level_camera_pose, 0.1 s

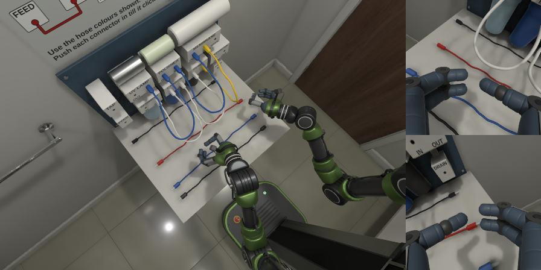R 251 863 450, -41 47 78, 91 21 36, 15, tips 0 -16 130, 12 16 131, -12 16 130. L 17 840 199, -69 64 35, 38 -8 92, 15, tips 0 17 129, 12 -16 131, -12 -15 131. Base. Camera 991, 2 96 29, 100 -2 0
R563716363459547578591521536015t500500500i500500500m500500500 L504710300431564535538492592015t500500500i500500500m500500500 B500500500

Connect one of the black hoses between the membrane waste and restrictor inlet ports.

R561720369473542587596506527015 L494715293431566529533492594015t500499500
